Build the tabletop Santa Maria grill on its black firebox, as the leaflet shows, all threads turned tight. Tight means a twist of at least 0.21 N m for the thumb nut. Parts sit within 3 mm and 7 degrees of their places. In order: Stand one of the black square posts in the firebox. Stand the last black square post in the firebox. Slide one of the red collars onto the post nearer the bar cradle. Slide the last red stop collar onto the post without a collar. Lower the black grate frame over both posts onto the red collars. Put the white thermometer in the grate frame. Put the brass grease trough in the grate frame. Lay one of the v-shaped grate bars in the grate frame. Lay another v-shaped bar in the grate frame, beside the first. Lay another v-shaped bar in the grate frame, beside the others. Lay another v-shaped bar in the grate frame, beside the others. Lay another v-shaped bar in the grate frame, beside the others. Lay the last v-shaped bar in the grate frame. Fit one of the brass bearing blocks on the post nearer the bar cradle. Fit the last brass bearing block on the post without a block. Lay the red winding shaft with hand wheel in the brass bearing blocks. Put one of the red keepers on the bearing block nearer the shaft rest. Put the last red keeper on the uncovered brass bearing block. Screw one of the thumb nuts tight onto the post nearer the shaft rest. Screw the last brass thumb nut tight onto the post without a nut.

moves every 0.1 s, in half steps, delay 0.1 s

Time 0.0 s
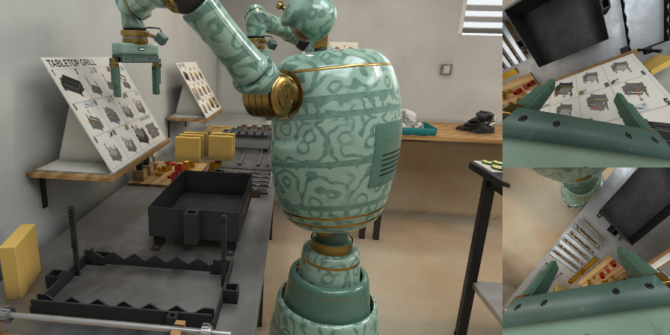C515 R502527597501600500436500423110e549482651 L424527524500600500436500423110e466468464

hold
R502492498 L502492498e508486503
R502478498e511470493 L502476498e513468506
R504460498e518450488 L504460498e512456503
R504450498e518442486 L504450498e508452501
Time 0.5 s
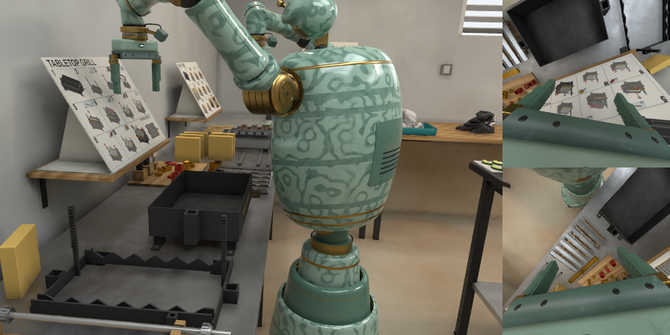C515 R502522597501600500436500423110e551476649 L424522524500600500436500423110e468463465

R500452498e514446487 L502452498e504454500
R498462500e511452489 L498462500e500458502
R498476502e509466495 L496476502e498470502
hold
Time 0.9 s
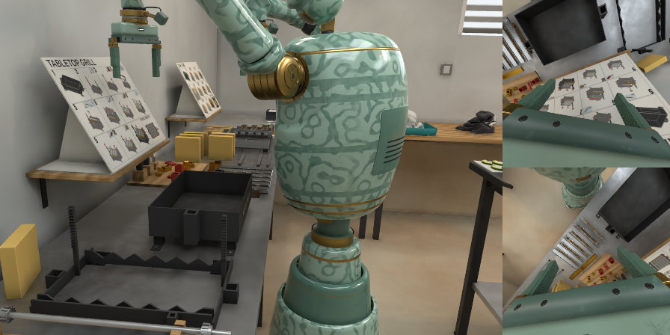C515 R502514597501600500436500423110e553466647 L424514524500600500436500423110e468454466

R500498502
R500500502
hold
L502498500
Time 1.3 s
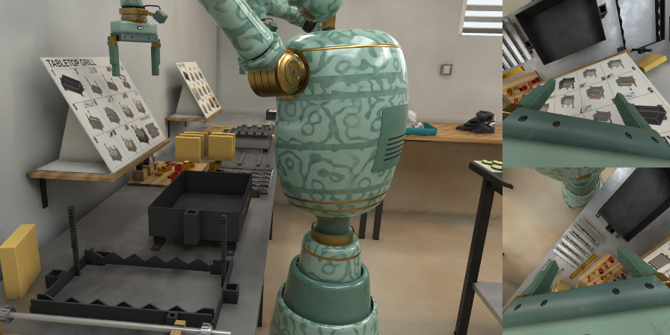C515 R502514598501600500436500423110e553466647 L424514524500600500436500423110e468454466

B500500502
B498501510
B496503523
B493504537
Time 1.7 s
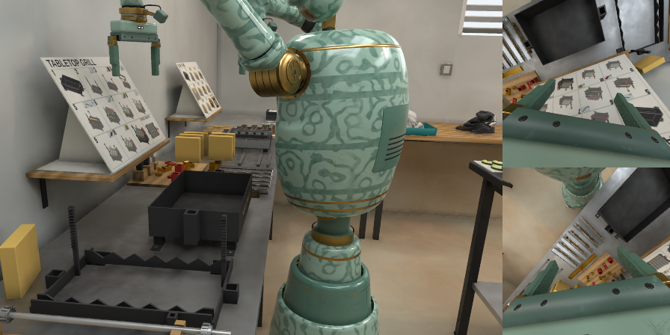C515 R500514595501600499439500421110e550466646 L425514520500600500439500421110e470454462

B491505550
B489506560
B488507568
B487507574
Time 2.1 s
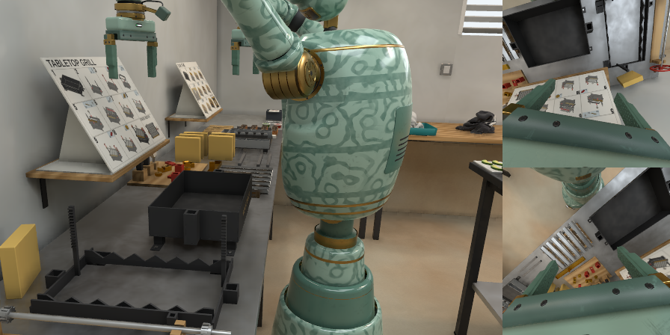C515 R493514579501600500453500412110e534466637 L431514492500600500453500412110e486454443

B486507578
B486508576
B487508574
B488507568
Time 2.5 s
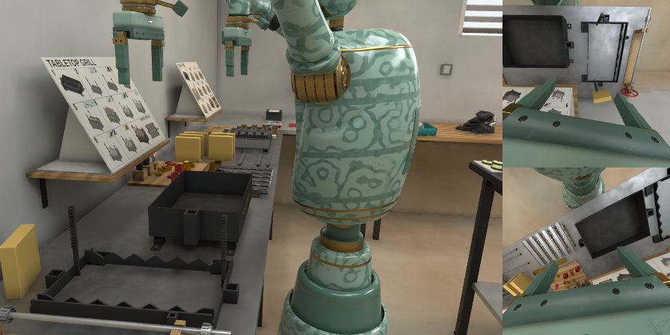C515 R488514556501600500474500404110e514466622 L447514457499600500474500404110e511454422

B489506560
B491505549
B493504537
B496502523
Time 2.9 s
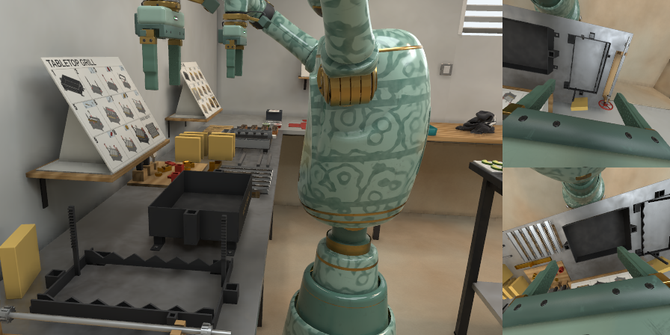C515 R488514540501600500488500401110e504466610 L462514437499600500488500401110e530454411

hold
hold
hold
hold
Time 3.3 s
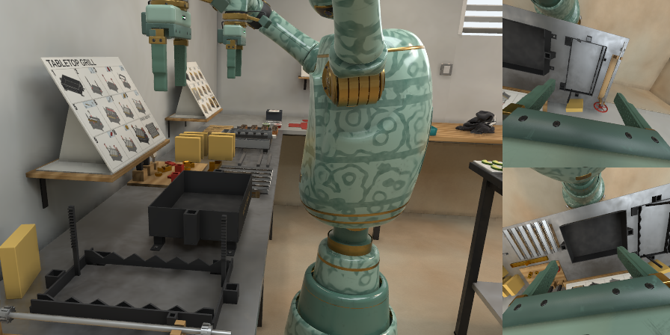C515 R488514539501600500490500401110e503466609 L463514435500600500490500401110e532454410

hold
hold
hold
E497499
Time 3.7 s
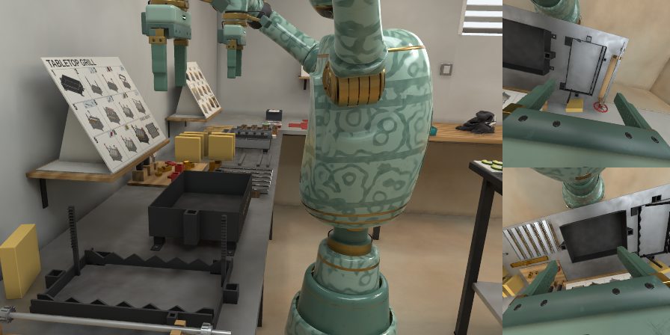C515 R488514539501600500490500401110e503466609 L463514435500600500490500401110e532454410

E480494
E449484
E414473
E386464
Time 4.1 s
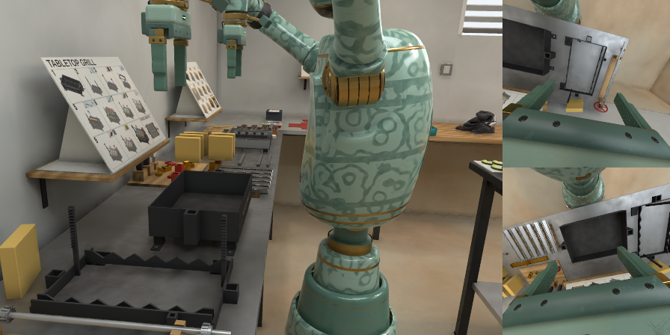C515 R488514539501600500490500401110e503466609 L463514435499600500490500401110e532454410

E373460
E377462
E398469
E433479
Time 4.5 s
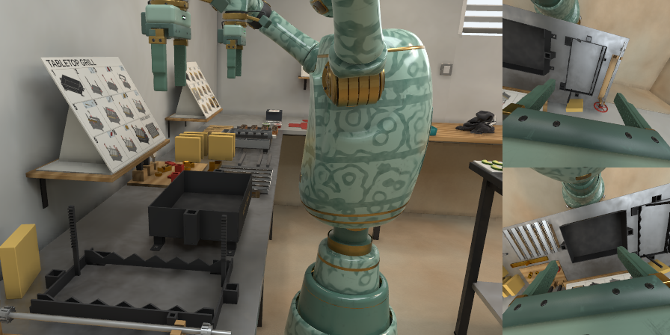C515 R488514539501600500490500401110e503466609 L463514435499600500490500401110e532454410

hold
hold
hold
hold
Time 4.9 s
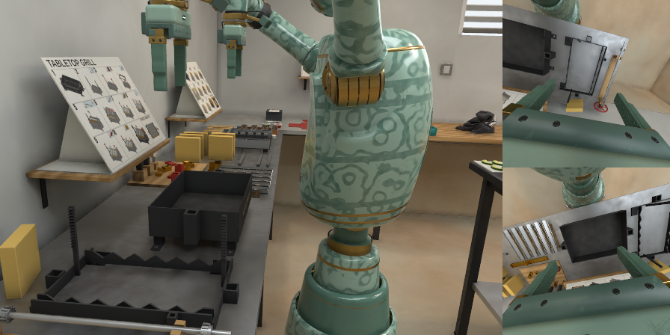C515 R488514539501600500490500401110e503466609 L463514435500600500490500401110e532454410

hold
hold
R491484511494510501460
R478470526490522499460
R462476544486530499460
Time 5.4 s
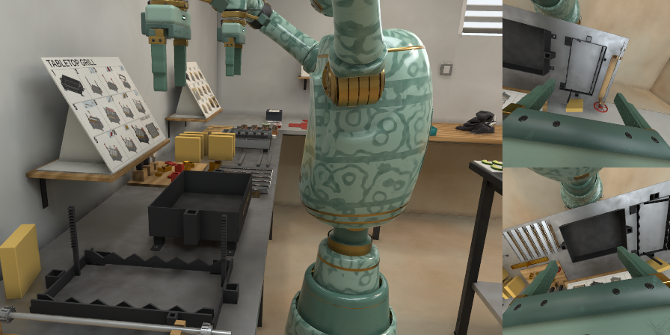C515 R486511541501600497482497402080e504466612 L463514435500600500490500401110e532454410

R449494555484532502468
R444510562484532502500
R444518562484534502500
R445522559484534504500
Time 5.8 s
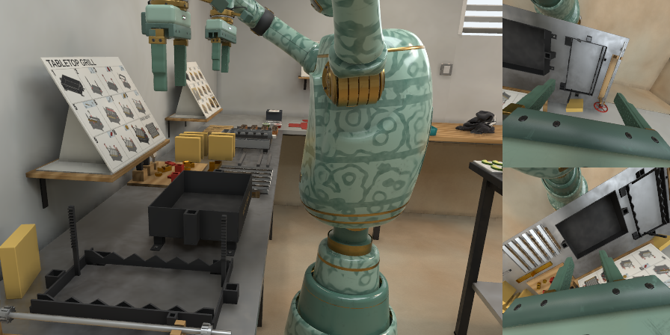C515 R474513554498599485460485410048e507473624 L463514435500600500490500401110e532454410

R443524560484534505500
R443526560485534507500
R443528560485534507500
R445530559485534509500
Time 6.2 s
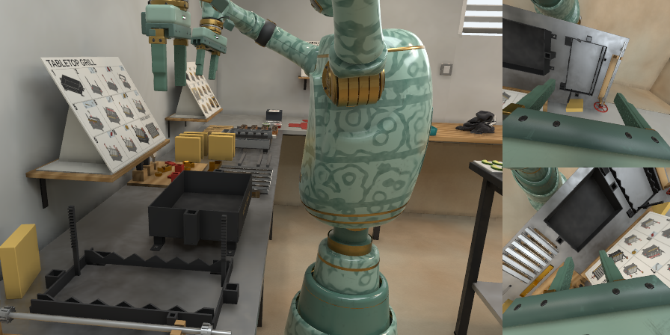C515 R462518566489596475439474425048e511482635 L463514435499600500490500401110e532454410

R445532559487534509500
R445532557487534509500
R443532558487534511500
R443534560487534513500
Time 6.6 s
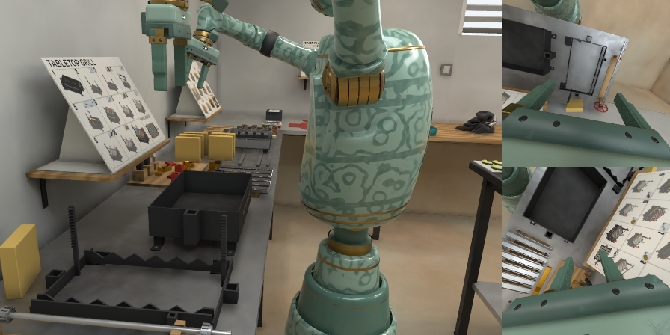C515 R450525578476592470425462445048e515490642 L463514435499600500490500401110e532454410

R441536560489534513500
R443536558489534513500
R443536558489534515500
R443538558491534515500
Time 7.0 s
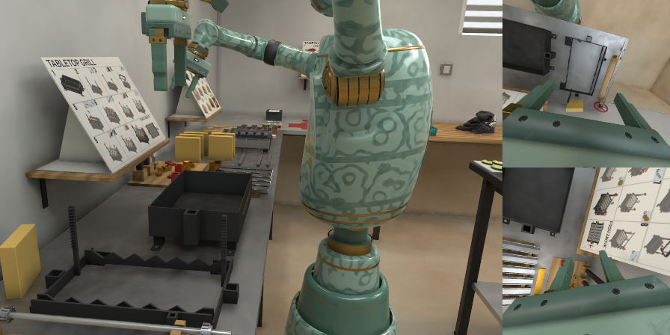C515 R438534591460587471418452469048e519498647 L463514435499600500490500401110e532454410

R443540556491534515500
R445540553492534517500
R445542555494534517500
R445544555496534516500
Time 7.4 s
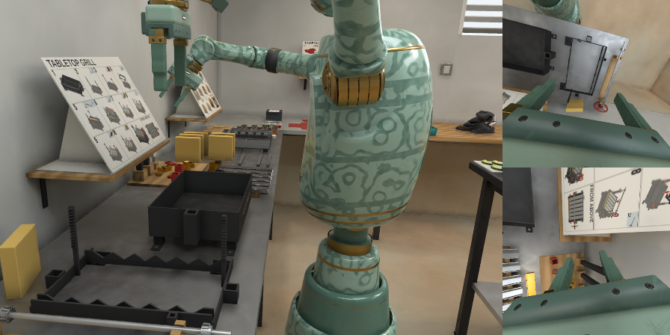C515 R426543603445580478419442492048e520504648 L463514435499600500490500401110e532454410

R443544554496534516500
R445544551496534518500
R445546551498534518500
R447548551500534518500
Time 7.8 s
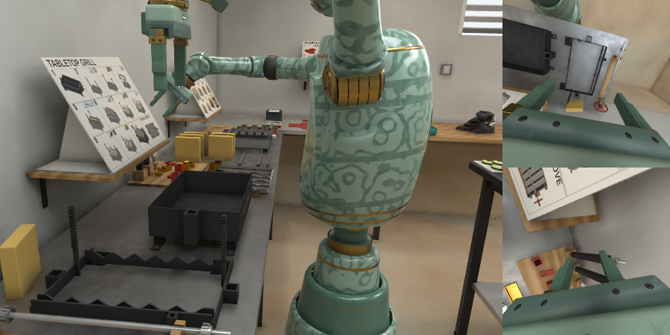C515 R414553614432572491427433513048e518511647 L463514435499600500490500401110e532454410

R448546549500534518500
R460538540500528516500
R471528529495524513500
R483514514473536509500
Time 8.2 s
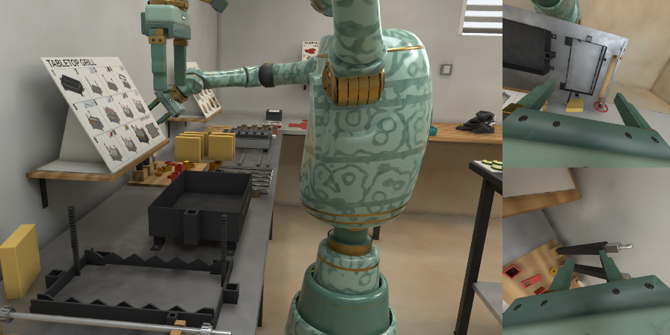C515 R406561623424565505439426528048e515518644 L463514435499600500490500401110e532454410

R494504503446550507500
R500498498432558506500e500518496
R502500500428558507500
R500500500430558507500
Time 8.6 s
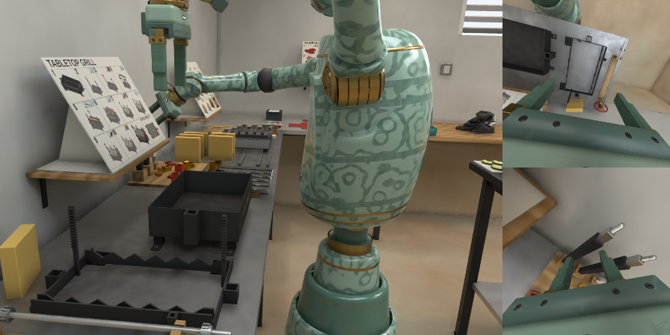C515 R405562624424564507463448577048e515522643 L463514435499600500490500401110e532454410

R502500500430558505500
R500498498430560507500
R500500500434556506500
R502500500458534504500
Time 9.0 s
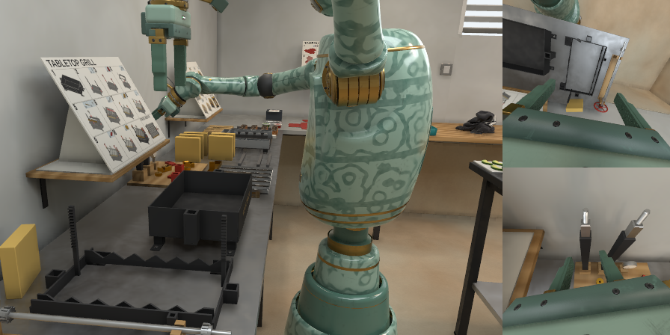C515 R405562624424564507504493600048e515527642 L463514435500600500490500401110e532454410

R502498500484512502500
hold
hold
hold
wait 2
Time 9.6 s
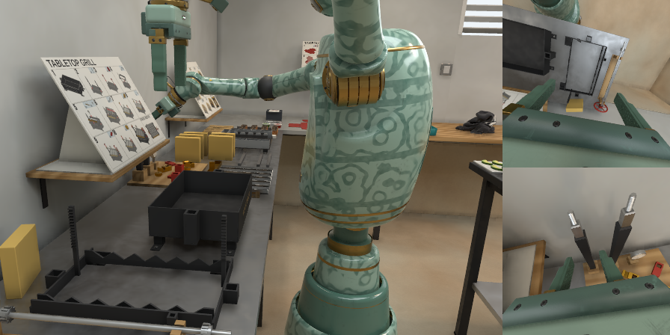C515 R405562624424564507509500600048e515528642 L463514435500600500490500401110e532454410

R502498498
hold
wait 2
R488510501
R476522500
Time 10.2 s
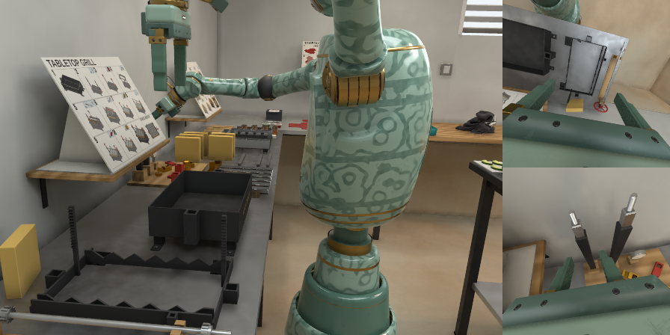C515 R405562624424564507509500600048e514528641 L463514435499600500490500401110e532454410

R470530499
R470528499
R470526501
R470524503
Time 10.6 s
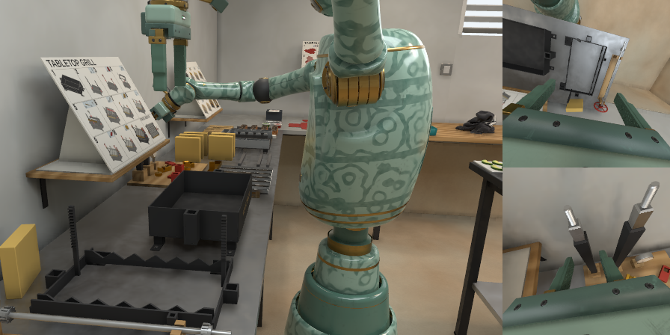C515 R398568624424565507509500600048e509531635 L463514435500600500490500401110e532454410

R472524503
R476518502
R488510501
hold
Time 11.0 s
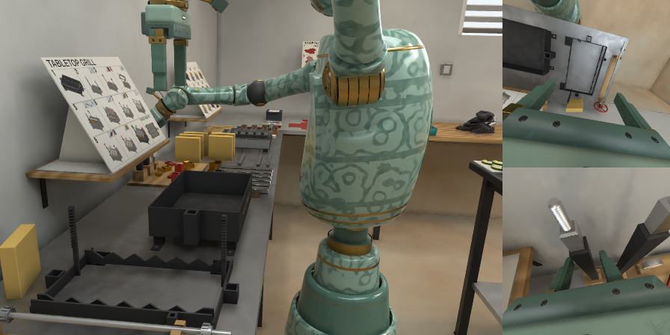C515 R392573624424565506509500600048e505532630 L463514435499600500490500401110e532454410

hold
R500498502500502500460
R500498500500502500460
R500498500500500500460
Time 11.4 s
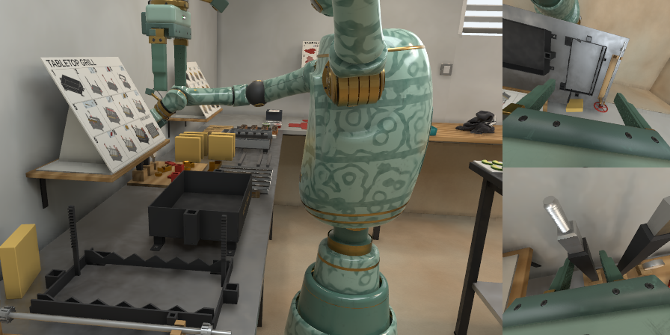C515 R392573624424565507510500600030e505532630 L463514435499600500490500401110e532454410

R502500500500500500481
hold
hold
hold
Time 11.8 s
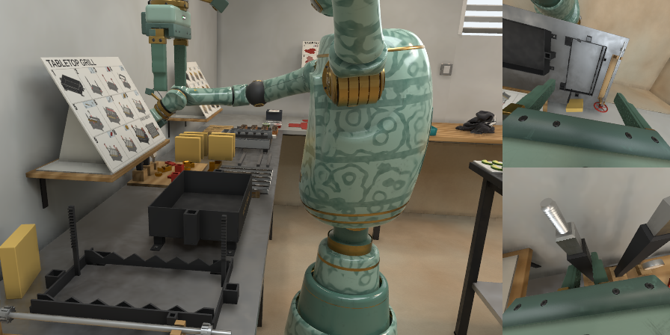C515 R392573624424564507510500600020e505532630 L463514435499600500490500401110e532454410

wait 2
R500472500
R502446500500498500500
R510426497500496500500
R524428494500494502500
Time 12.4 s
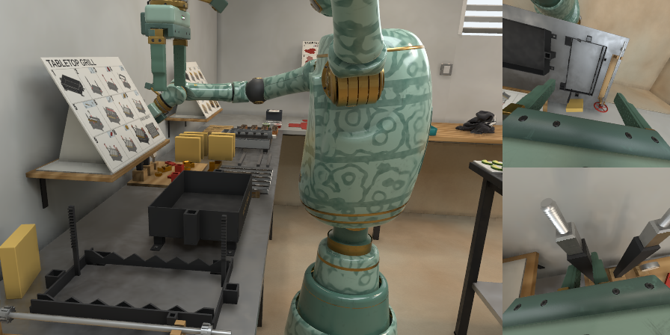C515 R393564624424564506508500600020e506528632 L463514435500600500490500401110e532454410

R557440487500484500500
R586456480500474500500
R602466470500468500500e581482573
R605466462500466500500e580478563
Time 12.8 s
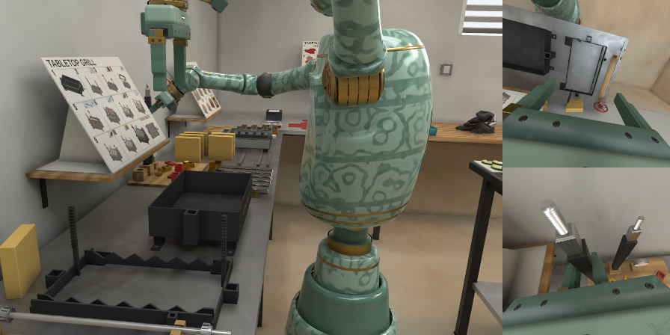C515 R409554620424564495493500600020e518524645 L463514435500600500490500401110e532454410

R602468452500466500500e573480549
R597468443500466500500e564480538
R590470431500466500500
R583470422498466500500
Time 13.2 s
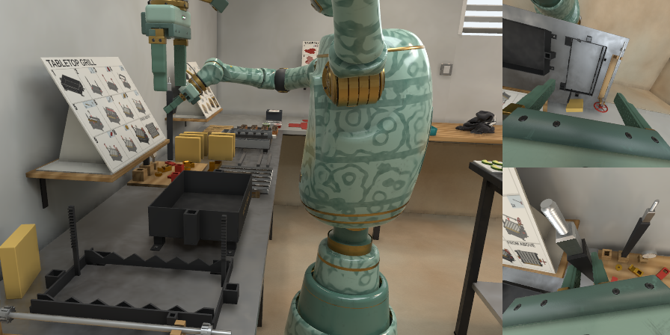C515 R429548608427564477470499595020e532520654 L463514435500600500490500401110e532454410

R574472411498466500500
R565474401500466500500
R554478392500466500500
R544482387500466500500
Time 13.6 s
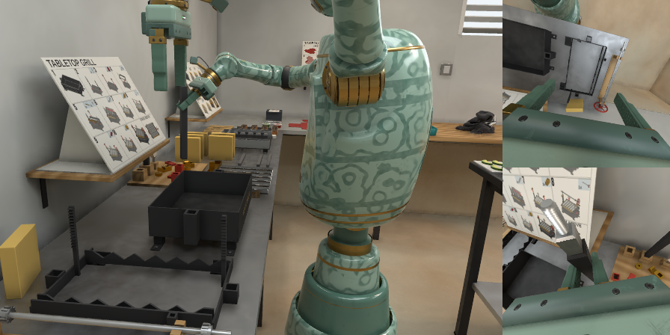C515 R443543589435565461448500586020e534519655 L463514435500600500490500401110e532454410

R531484383500466500500
R523486381500468500500
R517488382498468500500e434504460
R513490382498468502500e431502454
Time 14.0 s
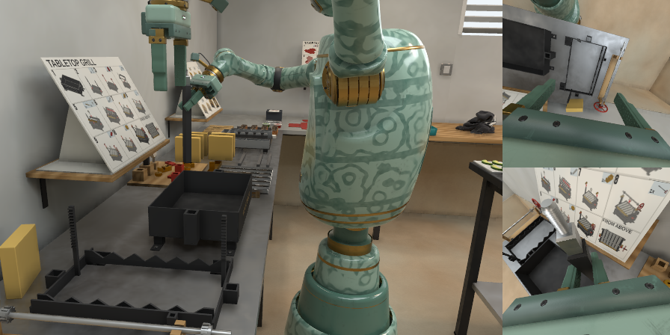C515 R448541564446565446430500571020e521521648 L463514435500600500490500401110e532454410

R511492382500468502500
R509494385500468500500
R511496384500468500500
R515496384500468500500
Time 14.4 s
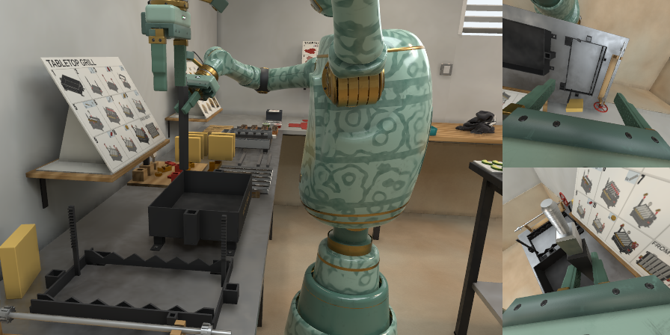C515 R450540540460565435415500552020e506521635 L463514435500600500490500401110e532454411

R517498384500468500500
R519498386498468500500
R523502387498468502500
R526504389500470502500
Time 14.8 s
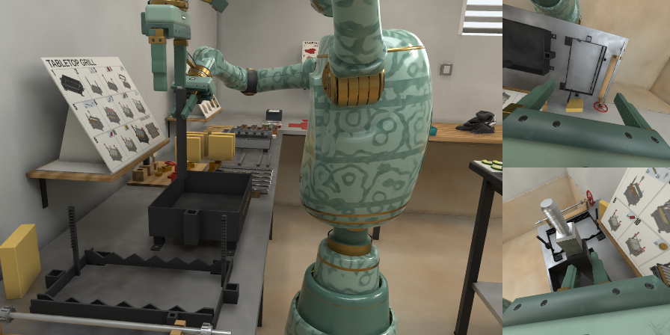C515 R453540515477565427405500531020e495522618 L463514435500600500490500401110e532454411

R530506391500472500500
R534508392498472500500
R536512396498480500500
R535512408500488500500
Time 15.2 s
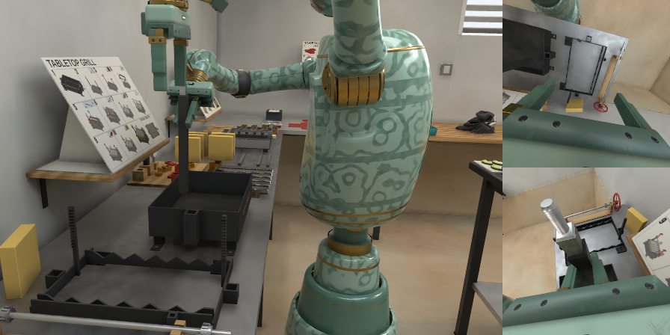C515 R460542492491564424401500512020e488523600 L463514435500600500490500401110e532454411

R529510429500494500500
R521506450
R510504477
R503500494
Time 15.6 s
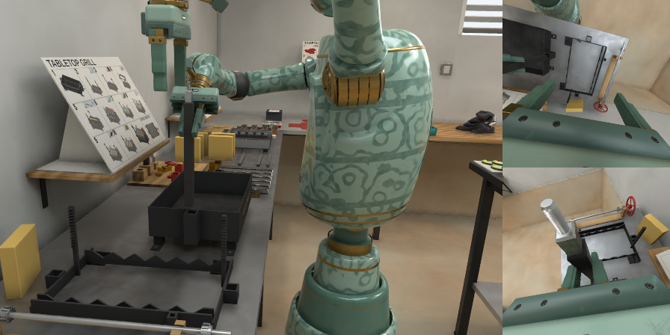C515 R464544481493565424400500509020e487523590 L463514435500600500490500401110e532454410

hold
hold
hold
R504510504
R507520505
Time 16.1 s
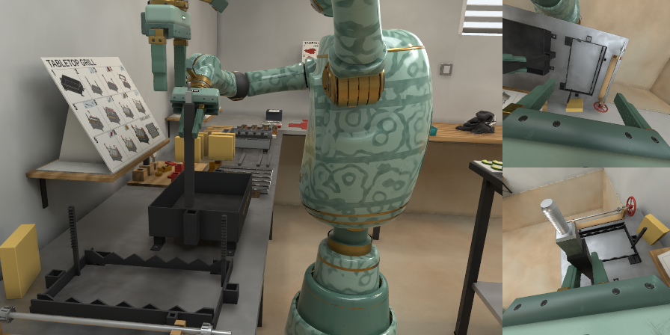C515 R465545481493564424400500509020e487524591 L463514435500600500490500401110e532454410

R505520506
R502514502
R502512500
R500514500
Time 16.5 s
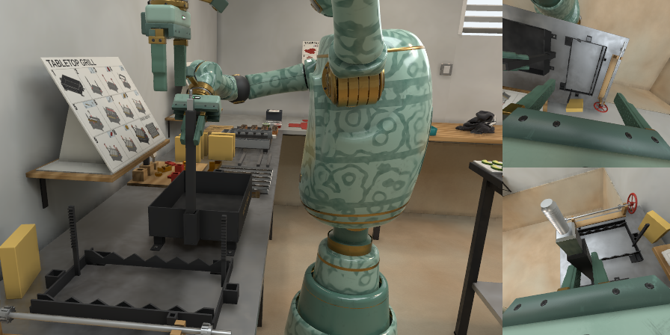C515 R465549481493564424400500509020e487526591 L463514435500600500490500401110e532454410

hold
R500502502
hold
hold
R500522502
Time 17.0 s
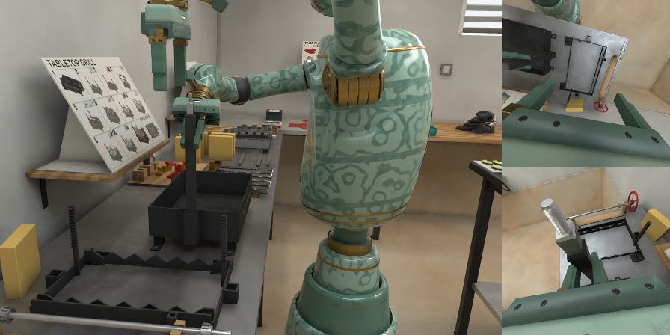C515 R465551481493564424400501509020e488527591 L463514435500600500490500401110e532454410

R500548502
R500564500
R500564500
R500552502
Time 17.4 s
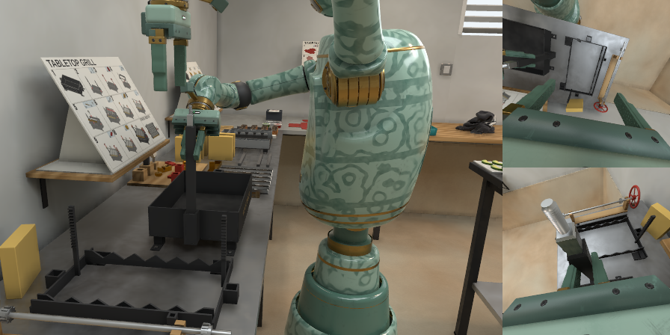C515 R465561481493564424400501509020e490534591 L463514435500600500490500401110e532454410

R500536502
R500518502
hold
R500504500502500502500
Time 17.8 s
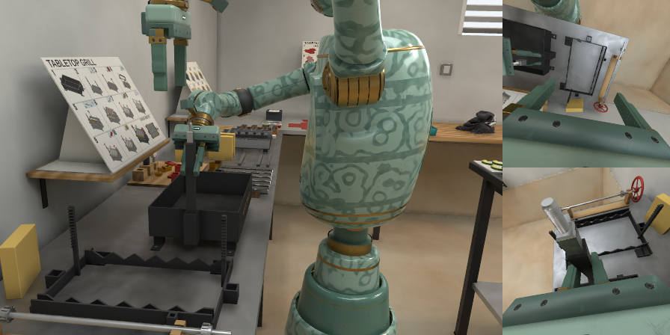C515 R465567481493564423400501509020e491537592 L464514435499600500490500401110e532454410

hold
hold
R500502502502500500514
R500500502
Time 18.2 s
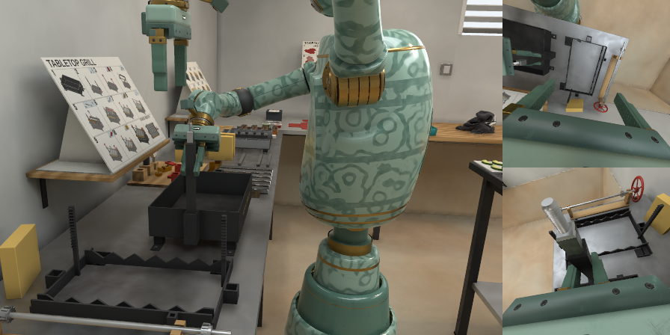C515 R465567481493564424400501509021e490536591 L463514435499600500490500401110e532454410

hold
R502496500500500502500
R502498500
hold
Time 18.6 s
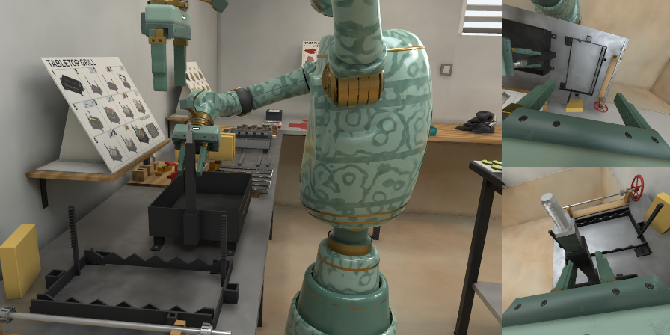C515 R465567481493565424400500509034e490536591 L463514435500600500490500401110e532454410

hold
hold
hold
hold
R504482520
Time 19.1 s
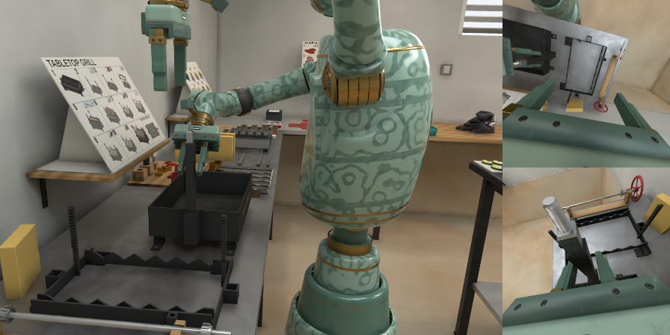C515 R465567481493565424400500509034e490536591 L463514435499600500490500401110e532454410

R504464542
R502454560500504500500
R495452573500510500500
R478460586500520500500
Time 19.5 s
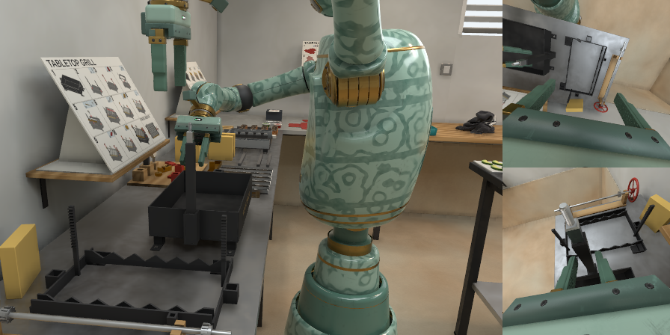C515 R465560491491565424401500512034e491532602 L463514435500600500490500401110e532454410

R465470596500530500514
R457476600500534500500
R458478602500536500500
R458480604500536500500
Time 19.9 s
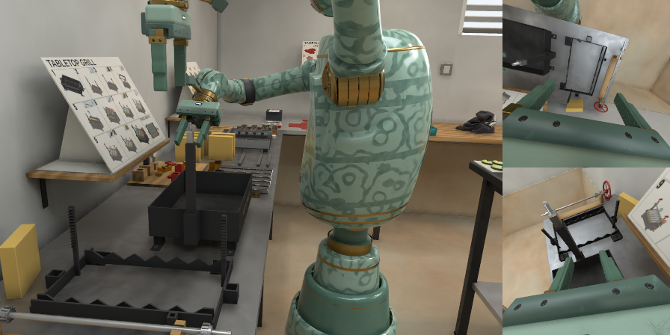C515 R458554511475565428405500533048e497529619 L463514435500600500490500401110e532454410

R458484604500536500500
R458486606500536500500
R460488606500536500500
R460490608500536500500
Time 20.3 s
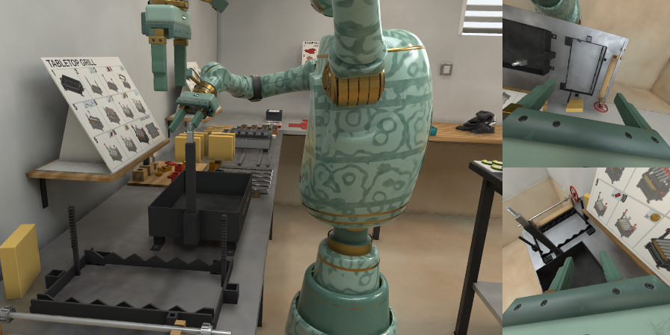C515 R449551533457565437417500556048e505527632 L463514435500600500490500401110e532454410

R462492608500536500500
R462496608500536500500
R464500608500538500500
R464502610500538500500
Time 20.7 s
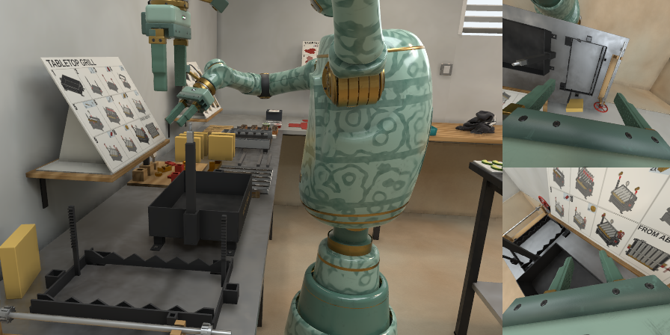C515 R441550556442564450435500576048e515526642 L463514435499600500490500401110e532454410

R464502608500536500500
R462506608500536500500
R462508608500536500500e528490521
R462510608502538500500
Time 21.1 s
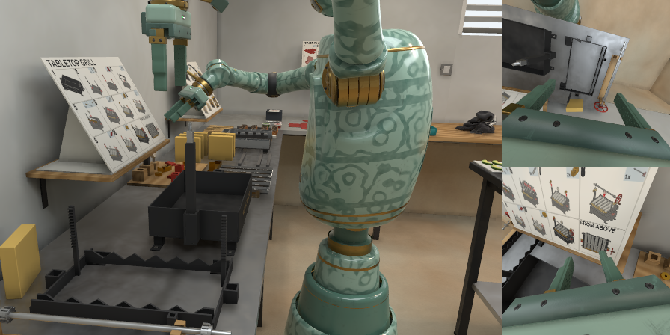C515 R433551579431564467457501590048e522525648 L463514435499600500490500401110e532454410

R462510608502538502500
R462514608500536502500
R460516606500536500500
R460518606500536500500
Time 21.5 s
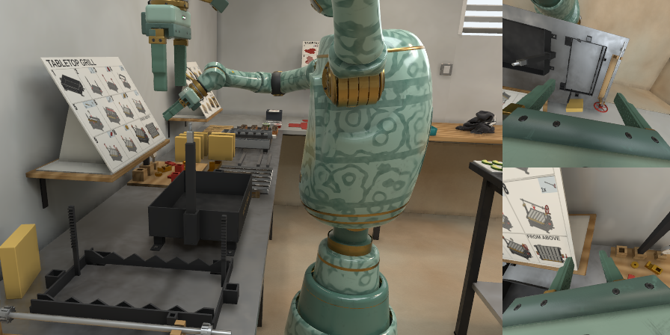C515 R425553602425564486483500598048e525525650 L463514435499600500490500401110e532454410

R460516604500532500500
R460518602502526500500
R459520598502522500500
R461520592500514500500
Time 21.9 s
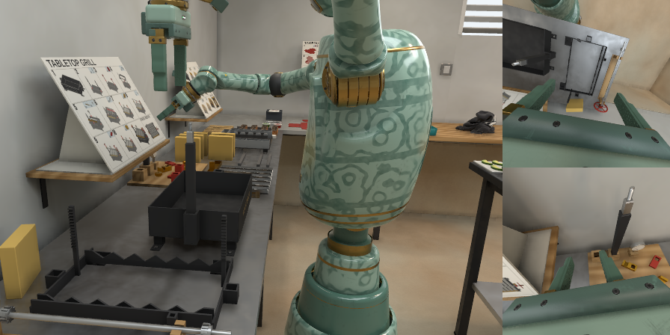C515 R416557624424565503504500600048e524526649 L463514435499600500490500401110e532454410

R464518586500508502500
R472514567
R480510544
R490504523
